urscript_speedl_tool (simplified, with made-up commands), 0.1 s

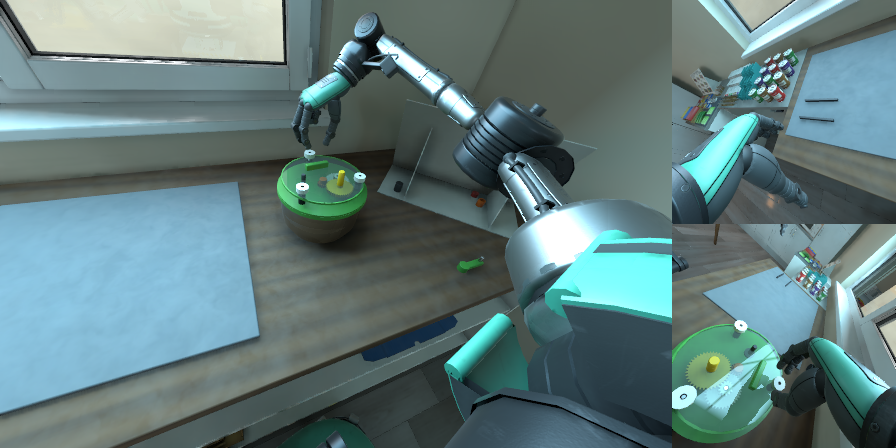R -14 257 525, -3 100 -3, -91 -4 -42, 32, tips 14 23 124, 24 70 126, 6 70 125, -10 40 66, -21 39 60. L -524 236 -79, 0 100 0, 90 0 -43, 96, tips 15 12 123, 21 -106 124, 4 -106 125, -13 -107 122, -28 -104 102. Base. Head -35 35. Camera 448, 8 70 71, 99 -12 0

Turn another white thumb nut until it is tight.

right: speedl(in_tool([-0.041, 0.020, 0.022, 0.04, -0.01, -0.18]), a=5)
right: rq_move(170)
right: set_thumb([0.000, 0.000, 0.000])
right: set_index([0.000, 0.000, 0.000])
right: set_middle([0.000, 0.000, 0.000])
right: set_ring([0.000, 0.000, 0.000])
right: set_little([0.000, 0.000, 0.000])
left: speedl(in_tool([0.000, 0.000, 0.000, 0.00, 0.00, 0.00]), a=5)
left: rq_move(0)
left: set_thumb([0.000, 0.000, 0.000])
left: set_index([0.000, 0.000, 0.000])
left: set_middle([0.000, 0.000, 0.000])
left: set_ring([0.000, 0.000, 0.000])
left: set_little([0.000, 0.000, 0.000])
set_base([0.000, 0.000, 0.00])
set_head([0.00, 0.00])
